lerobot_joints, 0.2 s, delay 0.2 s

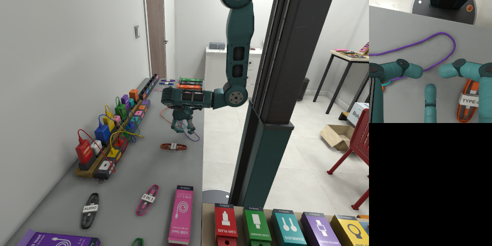R joints 3 -13 104 -43 -113 -83, 221 -81 32, -21 -2 -98, 39 91 -10, 28, tips 0 -21 136, 20 11 136, -19 11 136. Torso joints 836. Base. Camera 210 721 580, 3 -85 -53, -100 -4 1
{"j1.pos": 3.2, "j2.pos": -13.3, "j3.pos": 104.3, "j4.pos": -42.7, "j5.pos": -112.9, "j6.pos": -82.7, "grip.pos": 19, "thumb_x.pos": 0.0, "thumb_y.pos": -21.2, "thumb_z.pos": 136.3, "index_x.pos": 19.7, "index_y.pos": 11.3, "index_z.pos": 136.2, "middle_x.pos": -19.4, "middle_y.pos": 11.2, "middle_z.pos": 136.4, "t1.pos": 836.4, "forward.pos": 0.0, "left.pos": 0.0, "turn_left.pos": 0.0}

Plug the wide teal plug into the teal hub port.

{"j1.pos": 6.3, "j2.pos": -11.6, "j3.pos": 105.1, "j4.pos": -44.5, "j5.pos": -112.6, "j6.pos": -87.1, "grip.pos": 12, "thumb_x.pos": 0.0, "thumb_y.pos": -19.5, "thumb_z.pos": 135.3, "index_x.pos": 16.1, "index_y.pos": 9.2, "index_z.pos": 134.6, "middle_x.pos": -15.4, "middle_y.pos": 8.6, "middle_z.pos": 134.9, "t1.pos": 836.4, "forward.pos": -0.1, "left.pos": 0.0, "turn_left.pos": 0.0}
